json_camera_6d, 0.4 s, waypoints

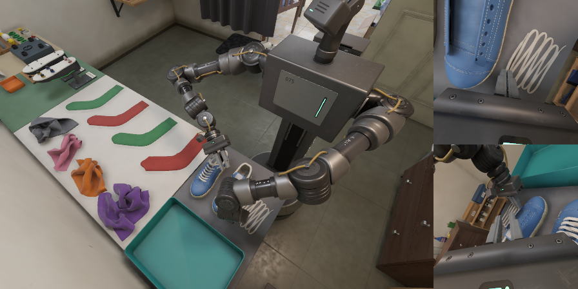R 33 90 834, 36 92 -17, -83 40 39, 16. L 86 289 863, 20 35 92, 87 37 -33, 1. Base. Camera 920, -4 -56 -83
{"right": {"position": [0.033, 0.090, 0.834], "rotation": [-0.419, 0.002, -0.908, -0.832, 0.398, 0.385], "gripper": 0.016}, "left": {"position": [0.086, 0.289, 0.863], "rotation": [0.449, -0.863, 0.230, 0.871, 0.365, -0.328], "gripper": 0.001}, "base": [0.000, 0.000, 0.000]}

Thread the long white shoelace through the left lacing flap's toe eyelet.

{"right": {"position": [0.033, 0.090, 0.835], "rotation": [-0.419, 0.003, -0.908, -0.833, 0.398, 0.385], "gripper": 0.016}, "left": {"position": [0.096, 0.290, 0.830], "rotation": [-0.127, -0.899, 0.420, 0.981, -0.175, -0.078], "gripper": 0.000}, "base": [0.000, 0.000, 0.000]}
